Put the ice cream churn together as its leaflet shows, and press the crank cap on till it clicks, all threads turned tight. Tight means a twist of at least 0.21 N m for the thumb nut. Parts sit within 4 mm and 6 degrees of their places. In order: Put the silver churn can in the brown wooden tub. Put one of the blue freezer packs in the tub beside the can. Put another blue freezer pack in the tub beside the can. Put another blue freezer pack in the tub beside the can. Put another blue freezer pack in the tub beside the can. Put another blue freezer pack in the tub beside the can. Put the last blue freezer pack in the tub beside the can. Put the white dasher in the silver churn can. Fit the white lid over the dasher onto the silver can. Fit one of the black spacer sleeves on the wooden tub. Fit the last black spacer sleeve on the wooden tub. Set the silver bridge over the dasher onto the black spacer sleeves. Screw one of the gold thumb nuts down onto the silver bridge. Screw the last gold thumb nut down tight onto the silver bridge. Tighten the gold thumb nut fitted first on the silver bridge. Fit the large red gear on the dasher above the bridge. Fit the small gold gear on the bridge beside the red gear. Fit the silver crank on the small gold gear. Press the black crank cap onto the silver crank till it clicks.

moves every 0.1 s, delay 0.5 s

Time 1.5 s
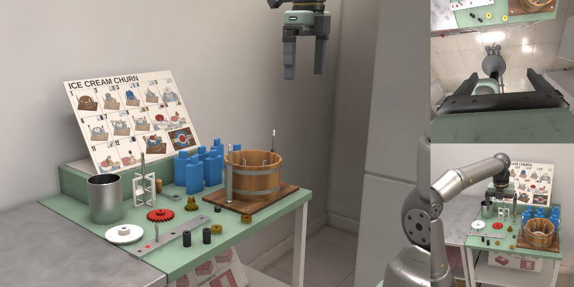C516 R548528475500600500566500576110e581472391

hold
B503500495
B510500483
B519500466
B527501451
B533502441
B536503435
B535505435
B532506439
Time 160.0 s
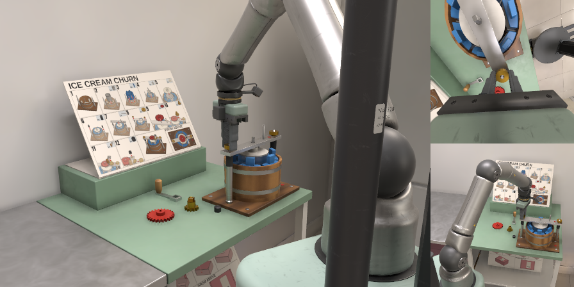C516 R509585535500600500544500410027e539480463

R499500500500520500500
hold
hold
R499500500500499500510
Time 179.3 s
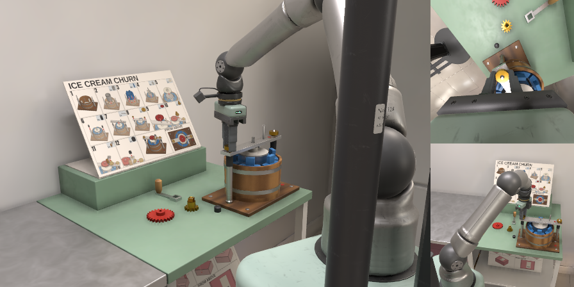C516 R509586535500600500469500595027e563486475

R499500499500553500500
R499500499500553500500e489497495
R499500499500552500500
R499500499500552500500
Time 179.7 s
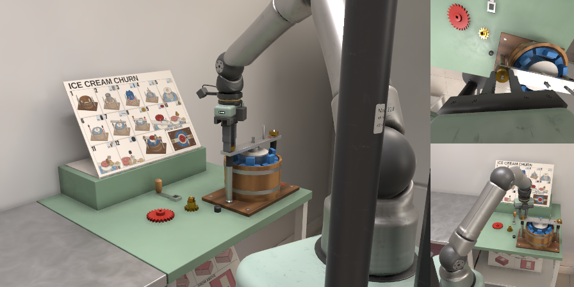C516 R509586535500600500548500588027e556483472

R499500499500553500500
R499500499500553500500
R499500499500553500500
R499500499500553500500
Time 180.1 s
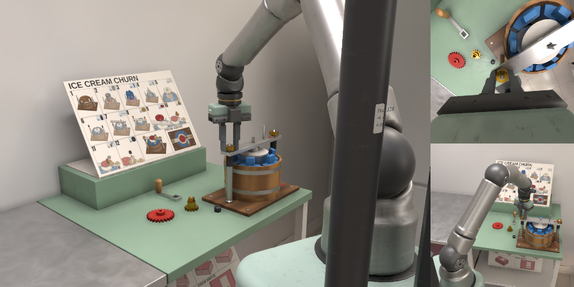C516 R509586535500600500597500525027e550481469

R499500499500553500500
R499500499500553500500
R499500499500553500500
R499500499500553500500
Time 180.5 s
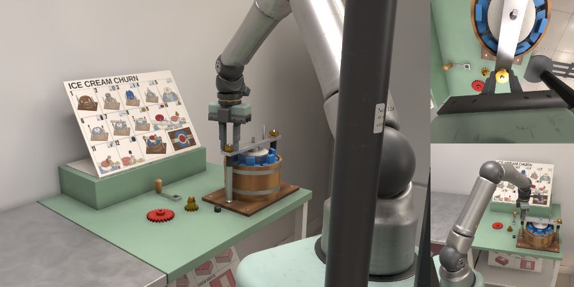C516 R509586535500600500579500438027e542480465

R499500500500554500500e489501496
R499500500500551500500
R500500499500533500500
hold
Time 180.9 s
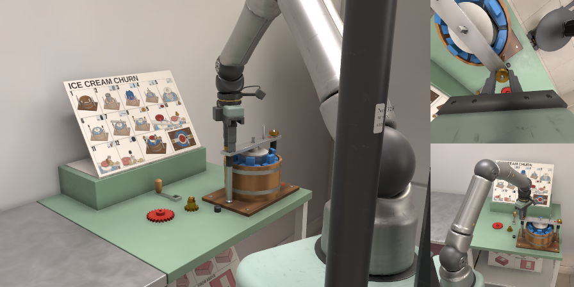C516 R509586535500600500509500400027e535480462

R500500499500503500500
hold
R500500499500501500510
R500500499500500500509
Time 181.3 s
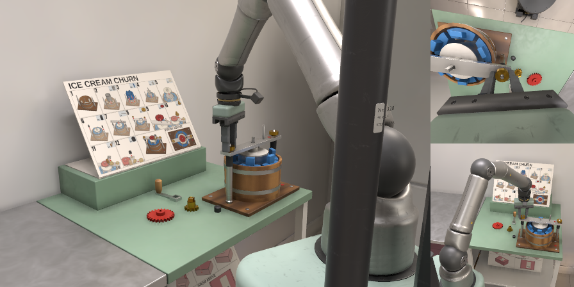C516 R509586535500600500449500414030e532481461

hold
hold
hold
hold
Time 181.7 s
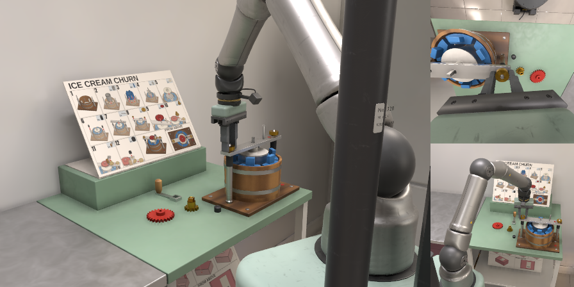C516 R509586535500600500444500417029e531481461

R501498500
R501489501499499500500
R502480502500496500500
R505478505500483500500
R508480508500470500500
R510486512500464500500
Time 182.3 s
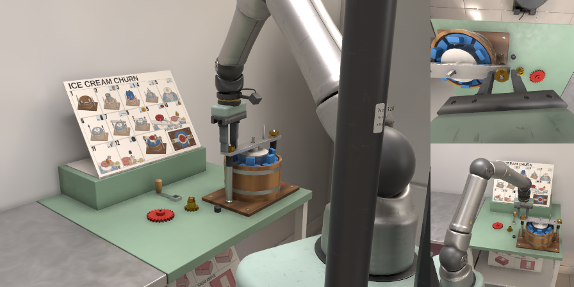C516 R509586535500600500444500417038e531480460

R511490512500463500500
R510492511500464500500
R510494510500464500500
R509495511500463500500
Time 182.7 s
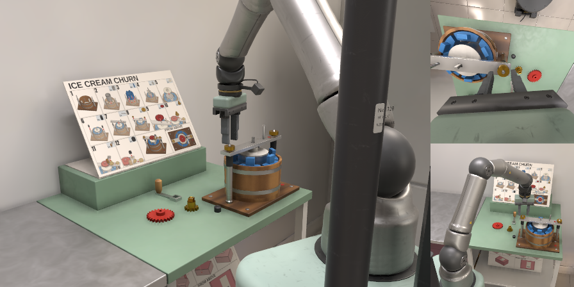C516 R511578537500600500460500408038e535478459

R509497510500463500500
R509497510500463500500
R509497510500463500500
R509497510500463500500
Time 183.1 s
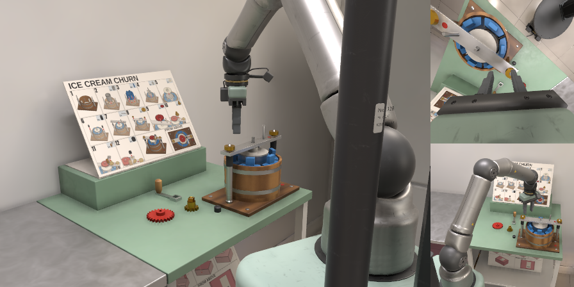C516 R515573542500600500516500401038e540479463

R508498509500463500500
R508499509500463500500
R509499509500463500500
R509499509500463500500
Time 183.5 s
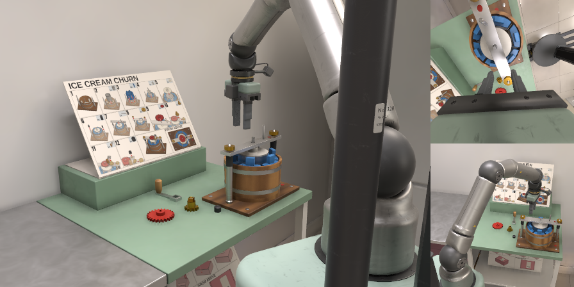C516 R519572546500600500567500426038e545480467

R508499509500464500503e514506509
R508500510500464500500e514507509
R509500509500463500500e512507508
R508499509500463500500e512507508
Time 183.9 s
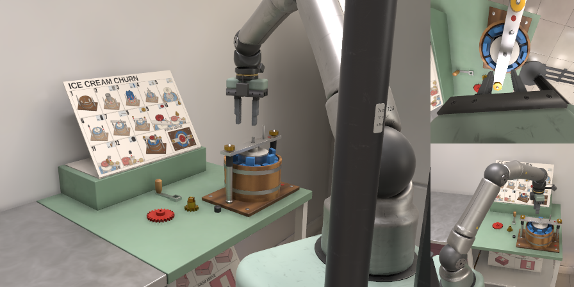C516 R522571550500600500594500467038e549482469

R508500509500463500500
R509500510500463500500
R508501509500463500500
R508501510501463500500
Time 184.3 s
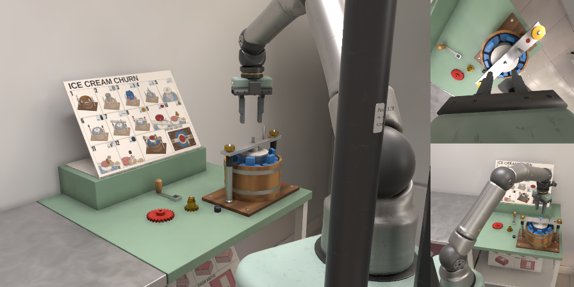C516 R526571554500600500597500523041e555484473

R509501510501463500500
R510501510500463500500
R510501510500464500500
R509502511500464500500
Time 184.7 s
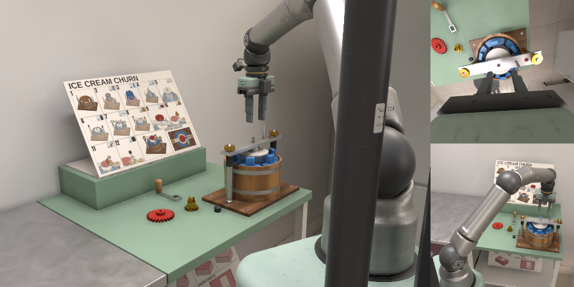C516 R530570559500600499569500572041e560488477

R510502511500463500500
R511503512500463500500
R512503513500463500500
R513504515500463500500
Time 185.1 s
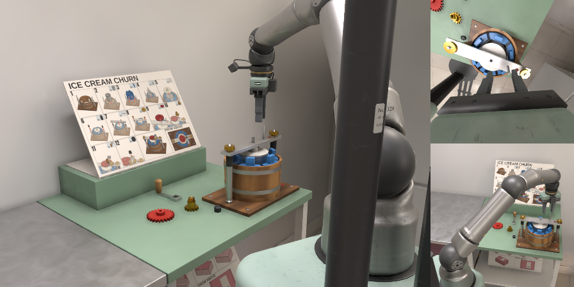C516 R534571564500600500512500599041e565493481

R514506515500466500500
R513510514501477500500
R510512511501489500500
R506507507500496500500
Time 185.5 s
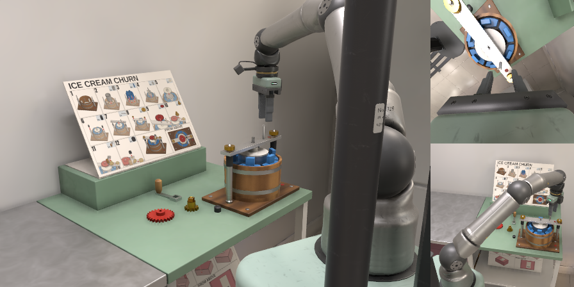C516 R539572569500600500457500590041e569499486

R502502502500499500500
hold
hold
R500511500
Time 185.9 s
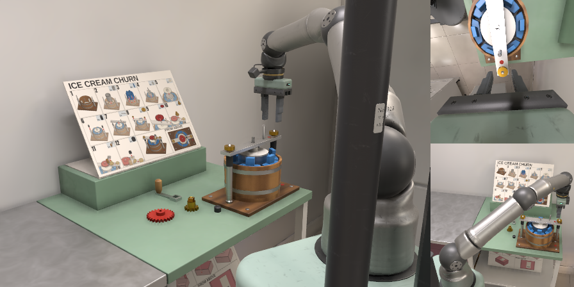C516 R544574575500600500425500566041e571504489

R500520500
R501522500
R501518500
R500510500
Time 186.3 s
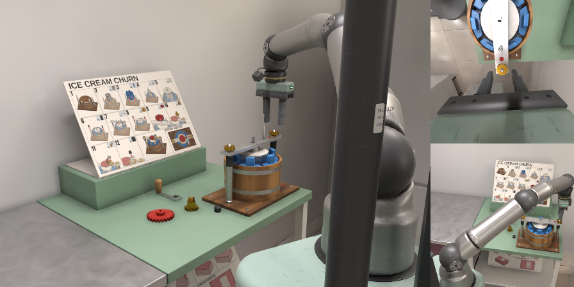C516 R545576576500600500422500563041e571507491

hold
hold
R500500500500500500473
hold
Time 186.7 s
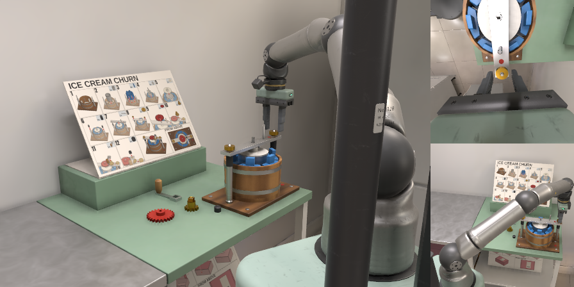C516 R545583576500600500422500563041e572508491

hold
hold
hold
hold
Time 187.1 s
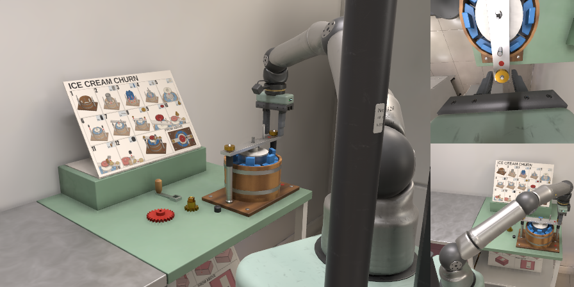C516 R545586576500600500422500563041e572509492

R500500500500522500500
R500500500500545500500e496497499
R500500500500552500500
R500500500500552500500
R500500500500552500500
R500500500500552500500
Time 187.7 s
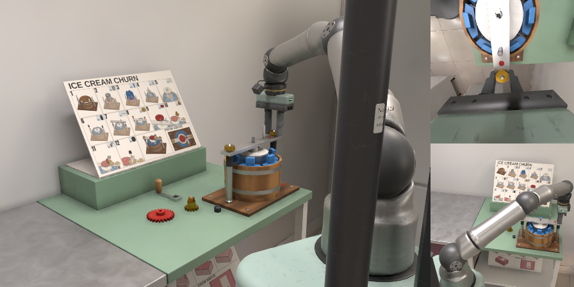C516 R545586576500600500432500573028e571509492

R500500499500552500500
R500500499500552500500
R500500499499552500500
R500500499499552500500
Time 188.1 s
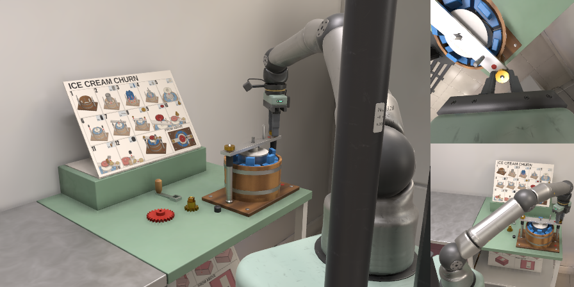C516 R545586577500600500495500600028e569508491

R500500499499552500500
R499500499499552500500
R499500499499552500500
R499500499499553500500e493500499
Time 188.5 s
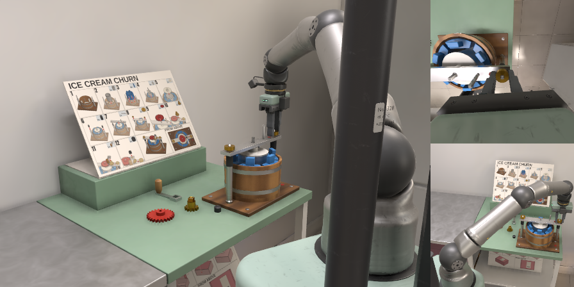C516 R545586577500600500568500573027e565506490

R499500499500552500500
R499500499500552500500
R499500499500552500500
R499500499500552500500
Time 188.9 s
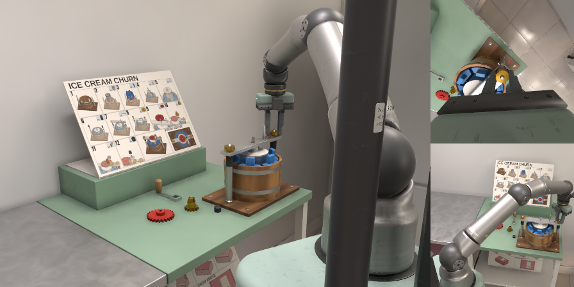C516 R545586577500600500600500501027e560505490

R499500499500552501500
R499500499500552501500
R499500499500552500500
R499500499500553500500
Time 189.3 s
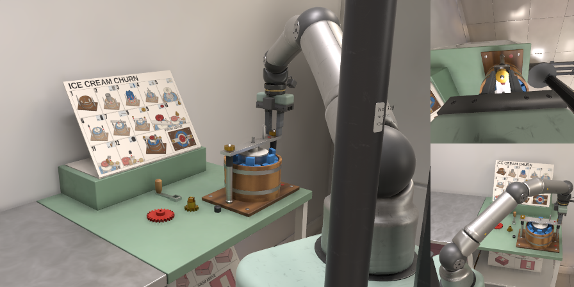C516 R546586577500600500570500429027e556504489

R499500499500552500500
R499500500500552500500
R499500500500552500500
R499500500500549500500
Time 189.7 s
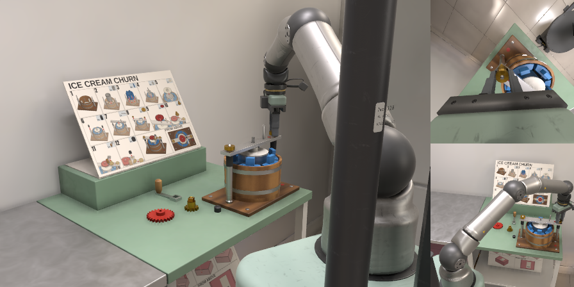C516 R546586577500600500487500401027e550505489

R499500500500532500500
hold
hold
hold
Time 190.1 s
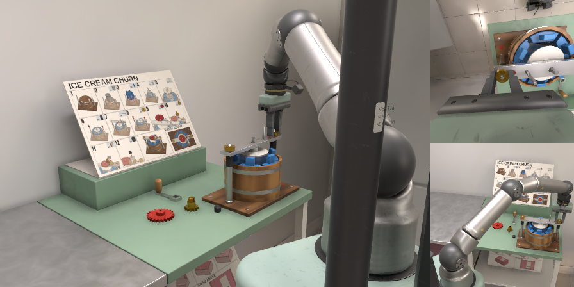C516 R546586576500600500426500432027e546506489

R499500499500511500500
R499500499500519500500
R499500499500514500500
hold
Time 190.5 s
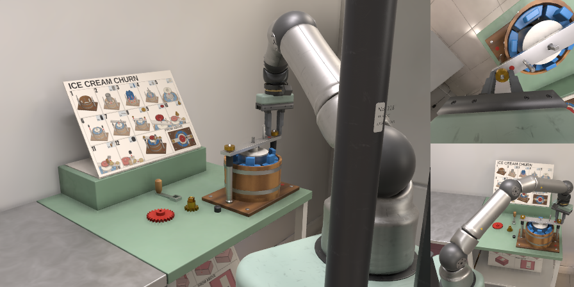C516 R545586577500600500407500463028e544506489

hold
R499500500500501500510
R499500500500501500509
hold
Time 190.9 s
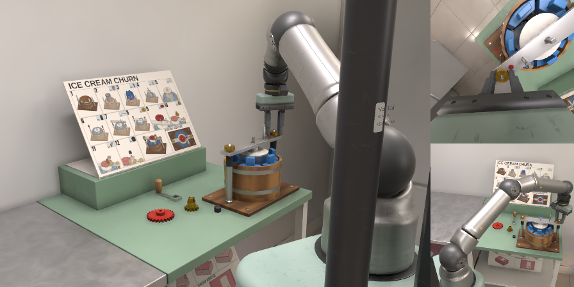C516 R545586577500600500402500478029e543506488

hold
hold
hold
R500498500
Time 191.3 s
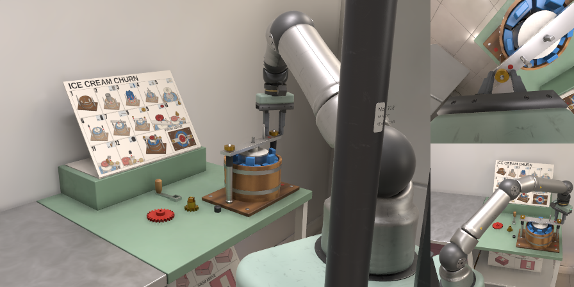C516 R545586576500600500402500480038e542506488

R500489500
R500477499
R497466497
R491463494499499500500
R477471485500493500500
R464484476500487500500
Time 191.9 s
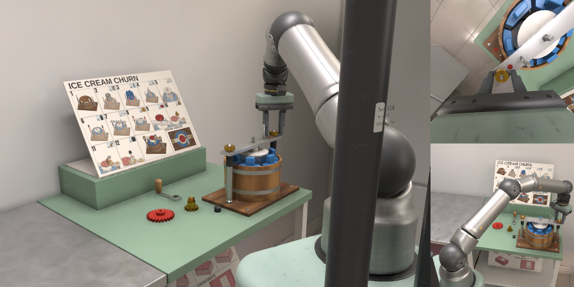C516 R545586576500600500402500480038e542506488

R456493471500482500500e485476476
R457501471499480500500
R458506471499477500500
R456508471500475500500
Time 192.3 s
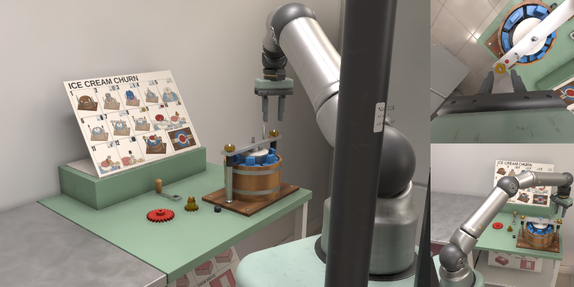C516 R543572575500600500402500480038e542502485

R457511472500473500500
R458513472500472500503
R458516473500471500500
R459517473500470500500
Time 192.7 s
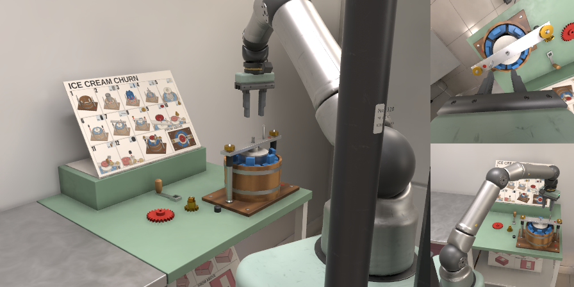C516 R524569561500600500412500452038e535490473

R460519473499470500500
R460520473499471500500
R461523474500472500500
R462525475500472501500
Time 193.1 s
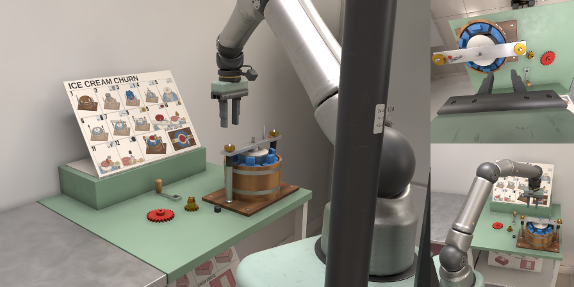C516 R505574548500600500440501420041e529486465

R463528476500473501500
R465531476500475500500e487511503
R467534478500478500500
R471536480500480500500
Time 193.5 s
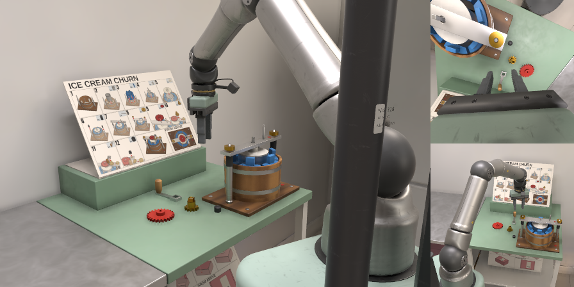C516 R490582537501600500477500403041e525486463

R475540483500484500500
R481542487500488500500
R489536493500494501500
R495526497500498501500
